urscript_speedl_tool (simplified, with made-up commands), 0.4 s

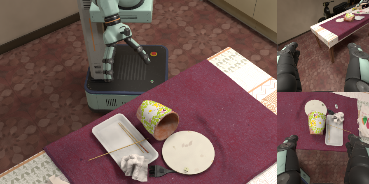R -86 1008 1066, 25 83 -49, -80 -10 -59, 152, tips 0 -92 177, 15 90 178, -15 90 178. L 391 974 1840, 15 37 -92, -98 16 -9, 152, tips 0 92 177, 15 -91 178, -15 -91 178. Camera 1261, -3 73 68, 100 4 0

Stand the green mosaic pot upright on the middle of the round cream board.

right: speedl(in_tool([0.065, -0.031, 0.092, 0.09, -0.37, -0.02]), a=5)
right: rq_move(0)
right: set_thumb([0.000, 0.000, 0.000])
right: set_index([0.000, 0.000, 0.000])
right: set_middle([0.000, 0.000, 0.000])
left: speedl(in_tool([0.000, 0.000, 0.000, 0.00, 0.00, 0.00]), a=5)
left: rq_move(0)
left: set_thumb([0.000, 0.000, 0.000])
left: set_index([0.000, 0.000, 0.000])
left: set_middle([0.000, 0.000, 0.000])
